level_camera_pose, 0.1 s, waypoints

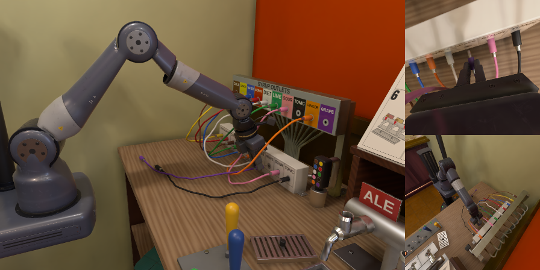R 185 403 878, 34 93 15, 40 0 -92, 13. Base. Camera 1335, 0 32 95, 100 0 0
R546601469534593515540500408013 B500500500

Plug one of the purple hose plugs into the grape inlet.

R547601469534593515539500408000
